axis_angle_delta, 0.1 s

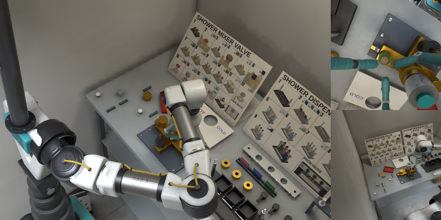R 490 -260 87, 0 0 -100, 6 100 0, 31, tips 0 -22 167, 19 11 167, -19 11 167. Camera -202 -833 1417, 43 44 -79, 75 -66 4

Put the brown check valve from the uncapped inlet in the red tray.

position: -0.1 -0.4 -1.9; rotation: -0.04 -0.63 0.77 0.5; gripper: 3.2; thumb: 0.0 0.0 0.0; index: 0.1 0.0 0.0; middle: 0.0 0.0 0.0
